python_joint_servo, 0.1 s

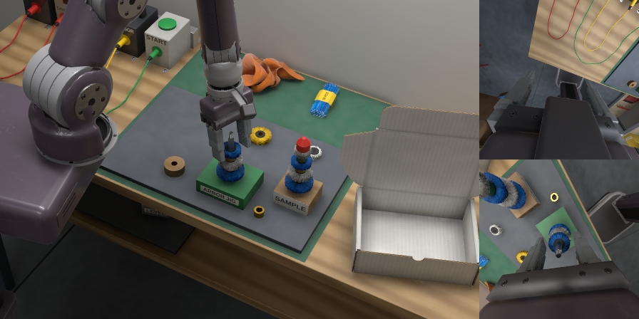R joints 27 36 30 106 -47 14 -37, 329 -369 132, -10 -14 -98, -83 56 1, 55. L joints 8 26 7 102 0 44 -8, 459 243 317, 0 0 -100, 0 -100 0, 94. Torso joints 832. Base. Camera -748 -676 1229, 68 18 -71, 29 -96 3
right.servo_j([0.473, 0.635, 0.522, 1.846, -0.819, 0.238, -0.642])
right.gripper.move(0.055)
left.servo_j([0.137, 0.459, 0.127, 1.784, 0.000, 0.772, -0.137])
left.gripper.move(0.094)
torso.move(0.832)
base.move(0.000, 0.000, 0.000)

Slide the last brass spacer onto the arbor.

right.servo_j([0.480, 0.607, 0.461, 1.910, -0.756, 0.253, -0.713])
left.servo_j([0.137, 0.459, 0.127, 1.785, 0.000, 0.772, -0.137])
